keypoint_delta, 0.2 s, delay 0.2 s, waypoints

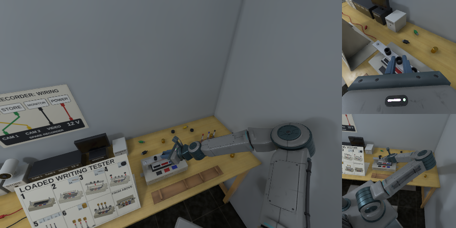R -40 688 475, -74 60 31, 39 1 92, 18. Base. Camera 1570, 0 63 78, 100 0 0

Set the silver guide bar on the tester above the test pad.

R500508501507500516493499482 B500500500
